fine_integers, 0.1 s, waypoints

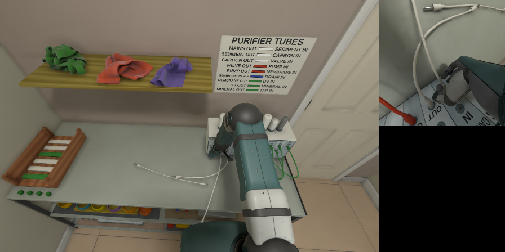R 614 0 879, 45 -56 -70, 1 78 -62, 10, tips 18 29 106, 18 65 108, 7 44 74. Base. Head 2 48. Camera 18 176 1794, 67 2 -74, 4 -100 0
61367,-18,87895,-1910,25400,-8901,998,1763,2914,10606,1756,6462,10764,663,4363,7363,0,0,0,356,8386

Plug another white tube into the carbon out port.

61379,-111,87787,-1940,25450,-8936,652,1767,3222,10479,1820,6103,10688,662,4384,7442,-10,0,-4,320,8373
